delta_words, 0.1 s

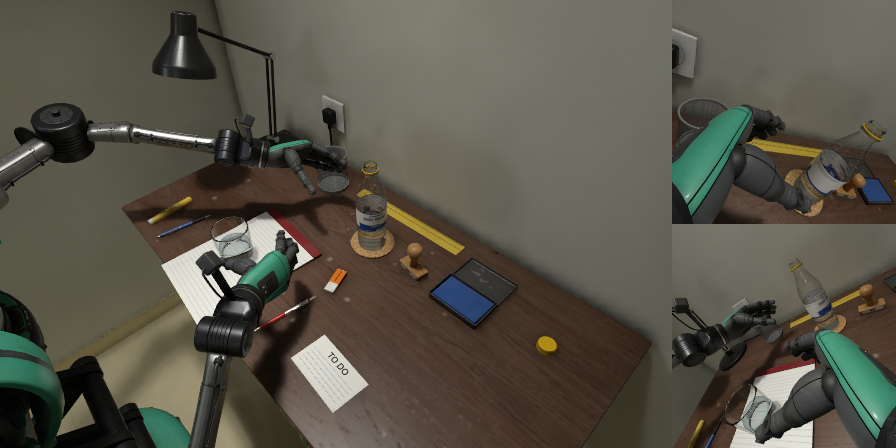R -192 544 540, -46 33 82, 87 1 49, 96, tips 15 -12 123, 21 106 124, 4 106 125, -13 107 121, -28 104 102. L -61 545 758, 72 45 -53, -62 5 -79, 92, tips 15 7 125, 22 -100 126, 4 -100 126, -13 -101 122, -27 -100 104. Camera 688, -5 67 74, 100 8 0

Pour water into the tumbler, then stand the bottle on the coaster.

R right 7 up 6 near 4 tipaway 0t500500500i500499500m500500500r500500500l500500500 L left 6 up 4 away 3 tipaway 0 close 1t500500500i500500500m500500500r500500500l500500500
